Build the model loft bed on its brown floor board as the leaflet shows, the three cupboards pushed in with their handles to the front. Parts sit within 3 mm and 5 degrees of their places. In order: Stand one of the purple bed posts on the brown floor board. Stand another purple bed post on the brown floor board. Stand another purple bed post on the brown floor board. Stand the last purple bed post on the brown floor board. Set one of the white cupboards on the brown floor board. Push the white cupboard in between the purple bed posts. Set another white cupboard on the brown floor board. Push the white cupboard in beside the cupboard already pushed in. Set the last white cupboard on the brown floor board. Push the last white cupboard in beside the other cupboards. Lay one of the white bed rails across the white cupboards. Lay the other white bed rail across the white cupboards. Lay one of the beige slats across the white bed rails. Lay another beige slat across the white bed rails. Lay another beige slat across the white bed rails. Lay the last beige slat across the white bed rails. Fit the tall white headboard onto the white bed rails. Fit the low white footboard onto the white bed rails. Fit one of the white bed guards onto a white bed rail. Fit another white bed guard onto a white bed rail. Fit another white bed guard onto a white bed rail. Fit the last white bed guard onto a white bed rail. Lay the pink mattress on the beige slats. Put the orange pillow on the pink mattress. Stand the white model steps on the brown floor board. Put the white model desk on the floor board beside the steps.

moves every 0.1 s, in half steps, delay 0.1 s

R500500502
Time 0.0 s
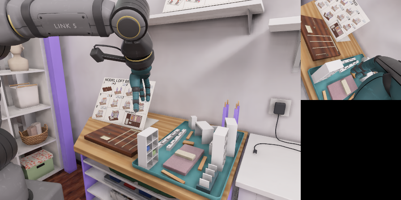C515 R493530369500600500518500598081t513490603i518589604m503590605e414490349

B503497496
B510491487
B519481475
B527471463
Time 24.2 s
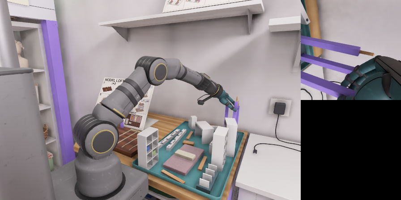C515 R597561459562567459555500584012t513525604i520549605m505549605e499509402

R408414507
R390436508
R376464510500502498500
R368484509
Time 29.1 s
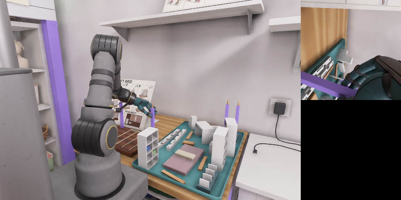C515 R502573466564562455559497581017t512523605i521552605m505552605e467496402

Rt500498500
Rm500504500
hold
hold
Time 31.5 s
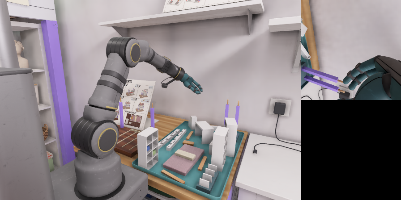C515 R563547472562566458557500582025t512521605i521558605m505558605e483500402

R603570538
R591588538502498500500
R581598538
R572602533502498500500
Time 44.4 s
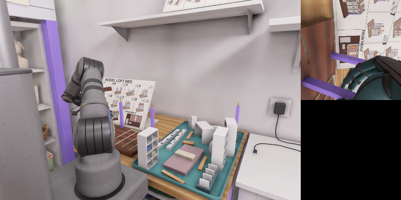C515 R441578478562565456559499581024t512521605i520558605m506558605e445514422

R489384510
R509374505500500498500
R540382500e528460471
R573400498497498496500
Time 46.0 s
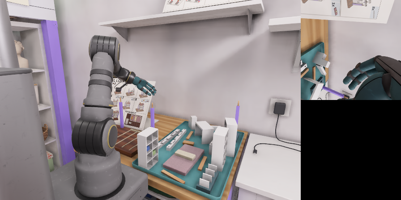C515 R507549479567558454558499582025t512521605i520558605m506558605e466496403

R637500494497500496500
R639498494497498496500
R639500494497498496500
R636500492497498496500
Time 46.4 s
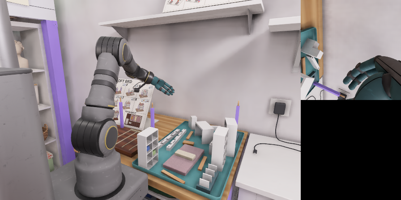C515 R531548478568556453558500582025t512521605i520558605m506558605e472497404

R636500492
R636500492497498496500
R638500492
R638500492497498494500
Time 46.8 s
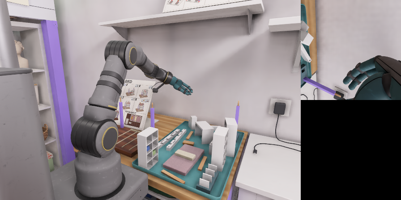C515 R554549477569554452557500582025t512521605i520558605m506558605e479501406

R638500492e562540518
R636502492497500494500
R635510492
R631524495499498496500
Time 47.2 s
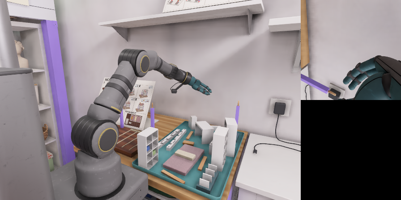C515 R577549475570552451557500582025t512521605i520558605m506558605e490509410

R617548499499498496500
R600574504499498496500
R572600509
R548612508
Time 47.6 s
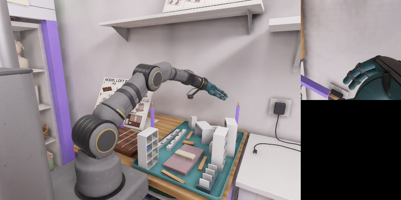C515 R595560475571550451557500582025t512521605i520558605m506558605e500523415

R536598500
R535572488
R526540488
hold
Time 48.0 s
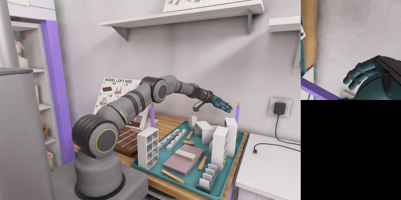C515 R601574475571550451557500582025t512521605i520558605m506558605e503532417

R504504497
hold
hold
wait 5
R511508490500498500500
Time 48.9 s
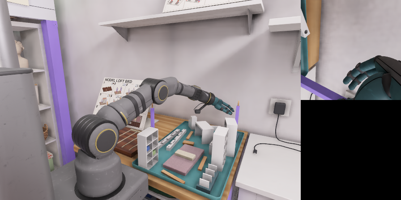C515 R602574474572550451557500582025t512521605i520558605m506558605e503532417

R523518480498496500500
R534524474
R535524476500496500500
R524516484
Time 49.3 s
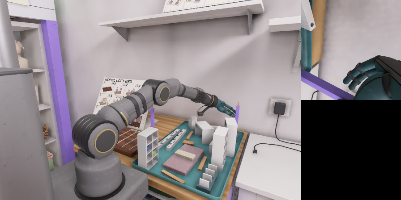C515 R606578471572550452555500583025t512521605i520558605m506558605e506534416

hold
R504502497
Rt500503500i500498500m500497500
Rt500506500i500496500m500495500
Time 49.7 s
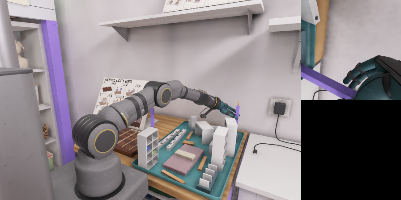C515 R608579470573550453554500584024t512521605i520557605m506558605e506535416

Ri500496500m500495500
Rt500505500i500496500m500495500
Rt500505500i500495500m500495500
Rt500505500m500495500
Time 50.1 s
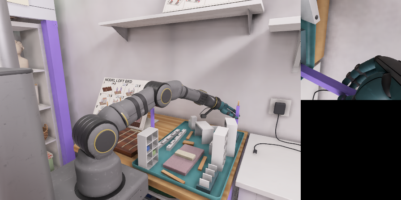C515 R608579470573550453554500584012t512527605i520552605m506552606e506535416

Rt500499500i500495500m500500499
Rt501502499i499500500m500499499
hold
hold
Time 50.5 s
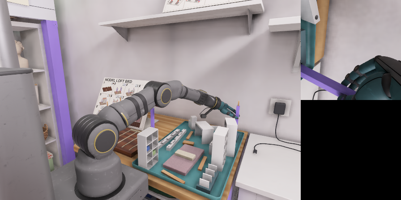C515 R608579470573550453554500584012t513527605i520551606m506551605e506535416

hold
R500498500
R500496500
R500494500
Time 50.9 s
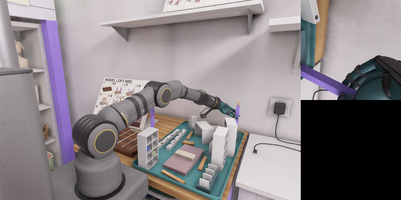C515 R608579470573550453554500584012t513527605i520552606m506551605e506535416

R500492500
R500488498
R500482498
R500478498
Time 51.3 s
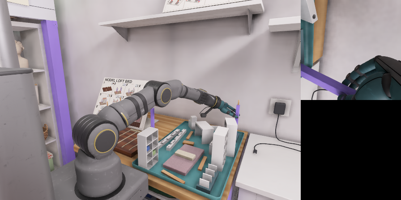C515 R608577470573550453554500584012t513527605i520552606m506551605e506534415

R500476500
R500476500
R500478500
hold
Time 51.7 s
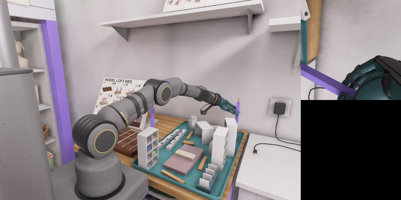C515 R608573470573550453554500584012t513527605i520552606m506551605e506532415

hold
hold
hold
R487474496
R471448495
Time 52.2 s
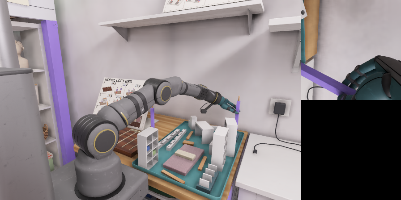C515 R607572470573550453554500584012t513527605i520552606m506551605e506531414

R447422488e468412475
R427414486
R408418481
R393430479
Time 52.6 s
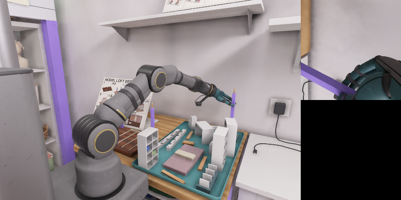C515 R597558468573550453554499584012t513527605i520552606m506551605e498515410

R383450476498500502500
R376468475
R374484474498500502500
R372494474
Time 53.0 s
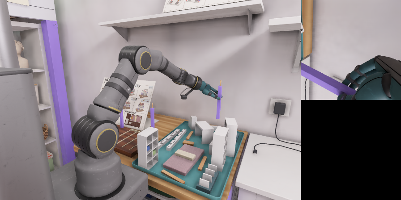C515 R579552464573550454554500584012t513527605i520552606m506551605e488504404

R372498474
R370500474
R370500474
R370500474498500502500
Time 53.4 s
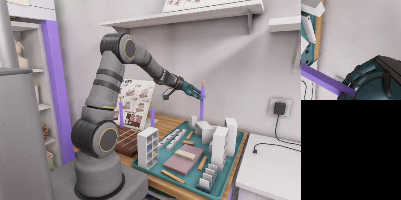C515 R557551460573550454553500585012t513527605i520552606m506551605e477495396

R372500474
R373500476
R372502474
R370502474
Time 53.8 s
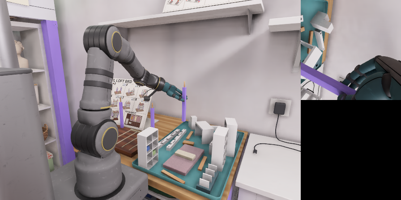C515 R532551455573550454553501585012t513527605i520552606m506551605e466490386

R370502474
R373504476498500502500
R373510476
R375520476
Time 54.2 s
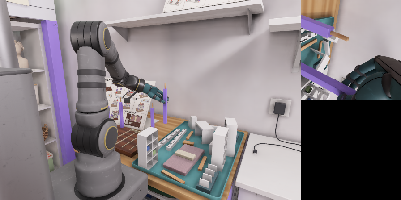C515 R510552451574550454552501585012t513527605i520552606m506551605e461489380

R381540477
R393560479
R417576485
R442584489
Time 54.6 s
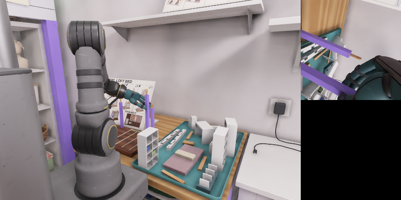C515 R493559447574550454552501585012t513527605i520552606m506551605e459489380

R466578493
R483564497
R494540499
hold
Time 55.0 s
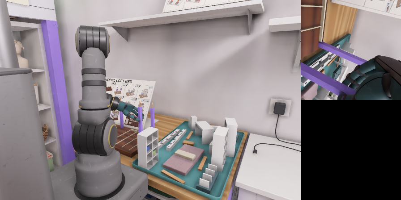C515 R487572446573550454553501585012t513527605i520552606m506551605e460491391

hold
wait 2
R502498500500498500500
R502500500
R504504499
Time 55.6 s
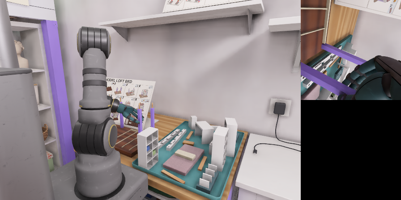C515 R487573446573550454552502585012t513527605i520552606m506551605e460491392

R504508499500498500500
R504508499
R504508499
R502508502
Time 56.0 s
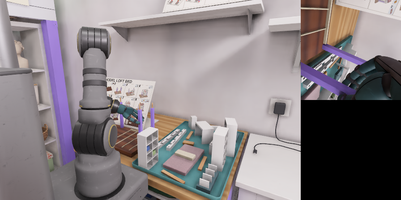C515 R487574446574550455551501586012t513527605i520552606m506551605e460491392

R502510502
hold
hold
hold
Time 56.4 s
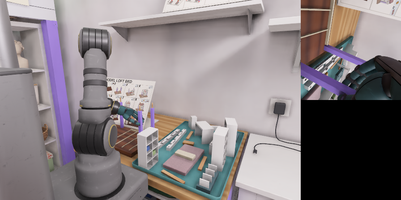C515 R487575446574550455551501586012t513527605i520552606m506551605e461492394

hold
hold
hold
R504500499
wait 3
R502506500
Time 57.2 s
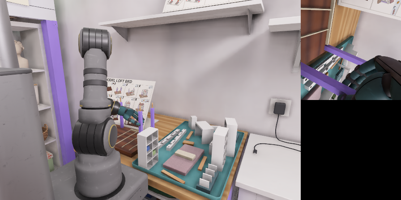C515 R488575446574550455551501586012t513527605i520552606m506551605e461492394

R500510500498498500500
R500516500
R500514502t499501500
R502510500t500501500m500499500
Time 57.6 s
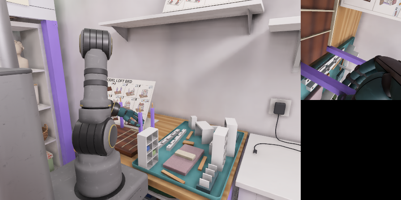C515 R487577446574550455551502586012t513527605i520552606m506551605e461492395

Rt500499500i500501500m500501500
R502502500t500499500i500502500m500502500
Rt500498500i500503500m500503500
Rt500497500i500503500m500503500
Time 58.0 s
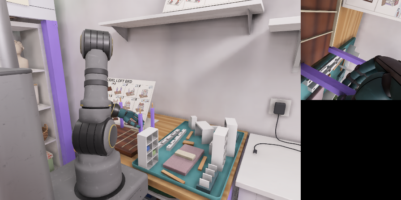C515 R487578446574550455551502586014t513526605i520553606m506552605e461493396

Rt500495500i500505500m500505500
Ri500503500
hold
hold
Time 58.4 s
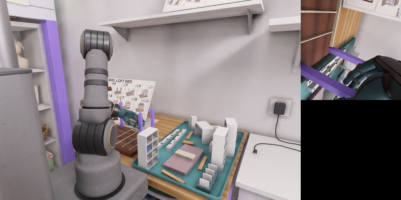C515 R487578446574550455551502586024t513521605i520558606m506558605e461493396

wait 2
R485486510
R473470519502502502500t500499500i500501500m499501500
R475438522505510507500t500493500i500507500m499507500
R495410517510518513500t500488500i500512500m500512500
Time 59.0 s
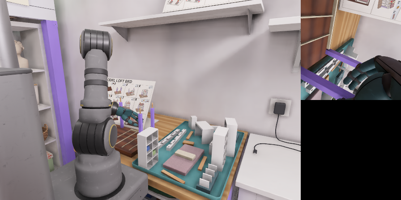C515 R484574448573551455552502585028t513519605i520559606m505560605e460492395

R519390507513528516500t500488500i500512500m500512500
R540386500515532520500
R556400493517536519500
R567418491521536519500m500501500
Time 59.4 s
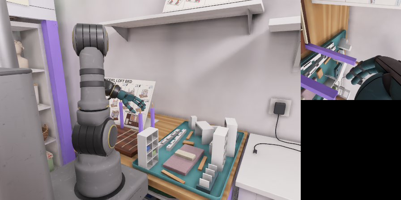C515 R488556449558563448566501575051t513508605i520571606m505571605e460489383

R575444490523538519500
R581462489523538517500
R585480486523538517500
R587490486525536514500
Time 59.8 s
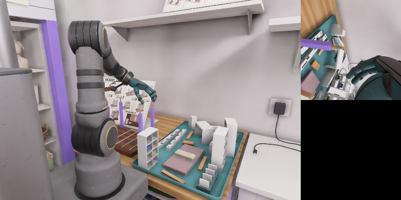C515 R501548447539575446581500559051t513507605i520571606m505571605e461489380

R589496486525536514500
R591496485526536512500
R590498483526538512500
R589498484528538510500
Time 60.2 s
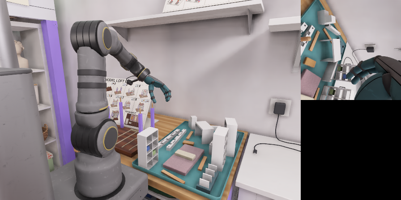C515 R515548445521585452592500540051t513507605i520571606m505571605e463489381

R589498484530536507500
R590500483529536505500
R596500482529536505500
R604504481529538503500
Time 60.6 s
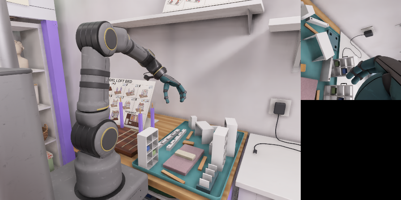C515 R530548442507593464598499518051t513507605i520571606m505571605e467489383

R616508479529536501500
R626512476528536499500
R632514475526534498500
R632518475526532498500
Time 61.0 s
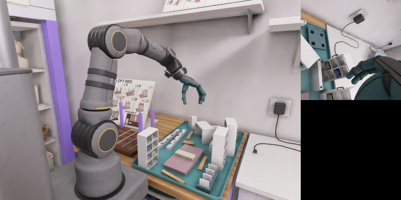C515 R550550439500598479600499496051t513507605i520571606m505571605e474491388

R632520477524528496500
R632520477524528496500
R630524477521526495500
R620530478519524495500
